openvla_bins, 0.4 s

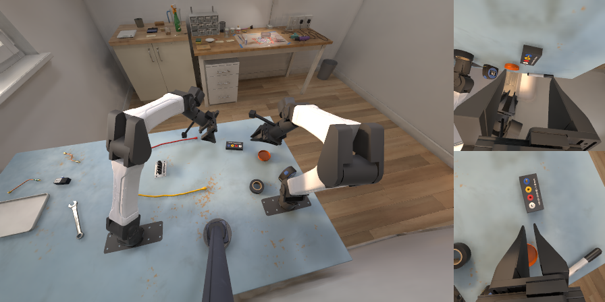R 118 -60 692, -46 34 82, 13 -89 44, 15. L -61 -74 741, 72 44 53, 6 -80 59, 70. Camera 1437, 0 -60 -80

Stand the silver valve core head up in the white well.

128 128 127 129 128 128 50 124 131 124 124 128 131 239
